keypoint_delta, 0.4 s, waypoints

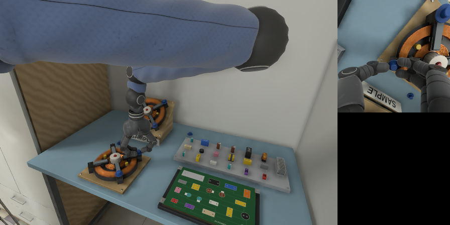R -124 531 686, -1 100 1, -97 0 -24, 15, tips 0 -22 157, 15 17 158, -15 15 158. Base. Camera 583, 1 44 90, 100 -1 0

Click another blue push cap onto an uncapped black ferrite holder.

R500499500494499499503499501t500503501i500498501m500500501 B500500500
